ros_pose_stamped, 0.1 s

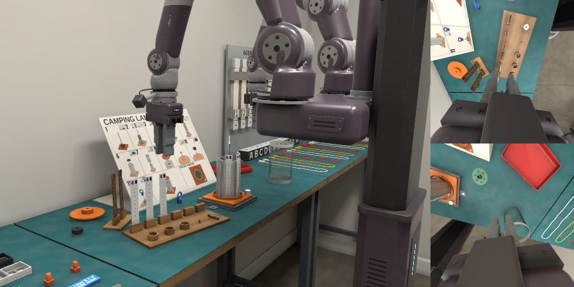R 389 -296 217, -1 1 -100, 50 -87 -1, 14. L 369 227 206, 0 -1 -100, -98 17 0, 22. Base. Camera -304 979 407, 56 -81 -18, -82 -57 2
right_pose: {position: {x: 0.3894, y: -0.2960, z: 0.2172}, orientation: {x: -0.967, y: -0.257, z: 0.005, w: 0.005}}
right_gripper: {position: 0.0144}
left_pose: {position: {x: 0.3688, y: 0.2269, z: 0.2056}, orientation: {x: 0.643, y: -0.766, z: 0.003, w: 0.003}}
left_gripper: {position: 0.0224}
base: {forward: 0.0000, left: 0.0000, turn_left: 0.000}

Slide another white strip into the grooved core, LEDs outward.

right_pose: {position: {x: 0.3889, y: -0.2964, z: 0.2173}, orientation: {x: -0.967, y: -0.257, z: 0.005, w: 0.005}}
left_pose: {position: {x: 0.3717, y: 0.2310, z: 0.2008}, orientation: {x: 0.641, y: -0.767, z: 0.001, w: -0.002}}
base: {forward: -0.0001, left: -0.0002, turn_left: 0.000}
